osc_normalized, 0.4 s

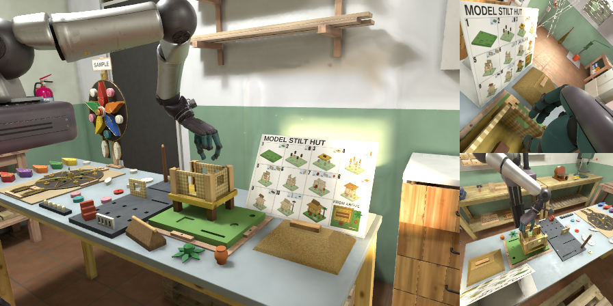R 567 -108 207, 2 -7 -100, 14 -99 8, 25, tips 15 27 124, 24 67 126, 6 67 125, -10 41 66, -22 39 60. Base. Camera -244 -718 455, 82 53 -23, 54 -84 -4

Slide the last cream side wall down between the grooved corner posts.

[0.006, 0.466, -0.066, -0.004, 0.001, 0.427, 0.47, 0.000, 0.000, 0.000, 0.000, 0.000, 0.000, 0.000, 0.000, 0.000, 0.000, 0.000, 0.000, 0.000, 0.000, 0.000, 0.000, 0.000, 0.000]
